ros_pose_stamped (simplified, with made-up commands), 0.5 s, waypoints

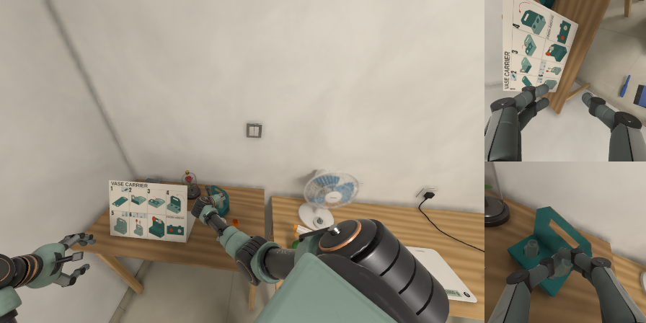R 669 -395 135, 45 -67 -59, -54 -73 41, 1, tips 0 -13 145, 12 -3 142, -12 14 146. L 611 125 320, 48 -33 -81, -71 40 -58, 50, tips 0 34 145, 12 -33 146, -12 -33 146. Base. Head -43 35. Camera 119 -61 829, 60 -56 -58, -68 -73 0
right_pose: {position: {x: 0.6687, y: -0.3952, z: 0.1355}, orientation: {x: 0.871, y: -0.195, z: 0.327, w: 0.309}}
right_gripper: {position: 0.0010}
right_thumb: {thumb_x: 0.0000, thumb_y: -0.0126, thumb_z: 0.1445}
right_index: {index_x: 0.0115, index_y: -0.0030, index_z: 0.1422}
right_middle: {middle_x: -0.0115, middle_y: 0.0142, middle_z: 0.1465}
left_pose: {position: {x: 0.6111, y: 0.1248, z: 0.3200}, orientation: {x: -0.474, y: 0.826, z: -0.275, w: 0.130}}
left_gripper: {position: 0.0497}
left_thumb: {thumb_x: 0.0000, thumb_y: 0.0342, thumb_z: 0.1455}
left_index: {index_x: 0.0115, index_y: -0.0326, index_z: 0.1464}
left_middle: {middle_x: -0.0115, middle_y: -0.0325, middle_z: 0.1464}
base: {forward: 0.0000, left: 0.0000, turn_left: 0.000}
head: {pan: -0.749, tilt: 0.613}

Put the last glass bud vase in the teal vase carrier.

right_pose: {position: {x: 0.6745, y: -0.3954, z: 0.1349}, orientation: {x: 0.882, y: -0.197, z: 0.311, w: 0.293}}
right_gripper: {position: 0.0000}
right_thumb: {thumb_x: 0.0000, thumb_y: -0.0013, thumb_z: 0.1388}
right_index: {index_x: 0.0115, index_y: -0.0050, index_z: 0.1412}
right_middle: {middle_x: -0.0115, middle_y: -0.0035, middle_z: 0.1387}
left_pose: {position: {x: 0.6113, y: 0.1251, z: 0.3199}, orientation: {x: -0.477, y: 0.825, z: -0.275, w: 0.130}}
left_gripper: {position: 0.0485}
left_index: {index_x: 0.0115, index_y: -0.0329, index_z: 0.1465}
left_middle: {middle_x: -0.0115, middle_y: -0.0328, middle_z: 0.1464}
